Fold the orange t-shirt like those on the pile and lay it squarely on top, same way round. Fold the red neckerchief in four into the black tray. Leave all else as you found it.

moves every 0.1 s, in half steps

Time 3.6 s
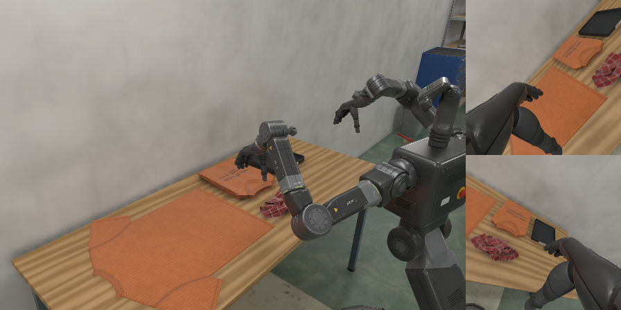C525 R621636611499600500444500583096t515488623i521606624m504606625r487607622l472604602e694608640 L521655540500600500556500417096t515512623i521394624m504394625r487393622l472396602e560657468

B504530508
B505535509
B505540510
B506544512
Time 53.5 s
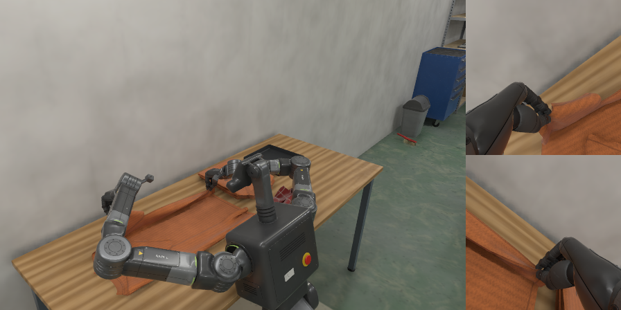C525 R475733641480596518428473564000t515540624i522551626m504550625r488547622l472549610e581696626 L391706549490599509574513434000t515460625i522448626m506448626r488452622l472451609e419677450

R504498496501500501500 L512502489
R509500492503500503500 L525506480501500501500
R513500488505500506500 L539514466503500503500
R515500486507500507500 L547520456503500503500e507512455
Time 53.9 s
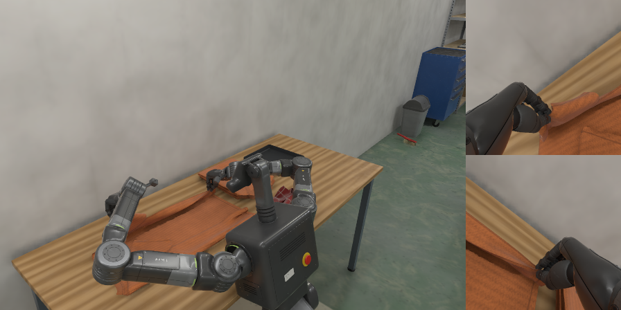C525 R476733640477595521429469564000t515540624i522551626m504550625r488547622l472549610e583696626 L396708544489599510574515434000t515460625i522448626m506448626r488452622l472451609e419678446

R517502486507500507500e520504498 L551526452503500503500e509514451
R516506485505500509500 L551532452e509518451
R515504486507500510500 L550536456501502501500
R515506486507500507500 L547540459501502501500
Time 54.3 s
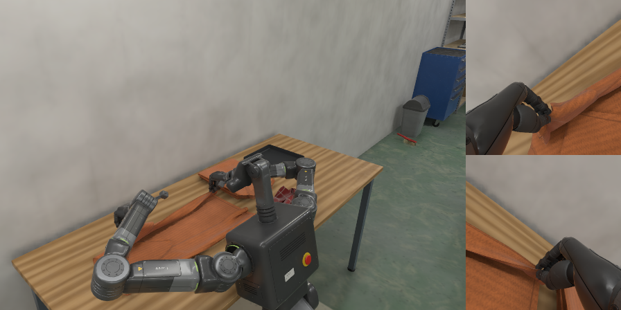C525 R479734637472593525431462562000t515540624i522551626m504550625r488547622l472549610e587697625 L406715535487598512573518434000t515460625i522448626m506448626r488452622l472451609e421682436

R516510488507500507500 L544548462
R515510489507500507500 L541552462
R513514488507500507500 L539558463
R512514489507500507500 L538558464
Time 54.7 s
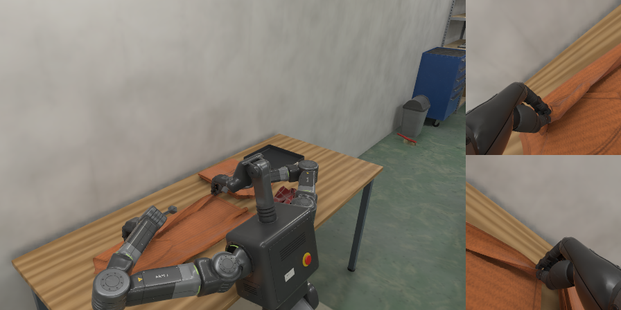C525 R481736635467590530433456560000t515540624i522551626m504550625r488547622l472549610e591700625 L414726528487598512573518434000t515460625i522448626m506448626r488452622l472451609e423688428

R512516489507500507500 L535560467
R510516490507500507500 L533554471
R509516492505500506500 L526544478
R506510495 L518532484
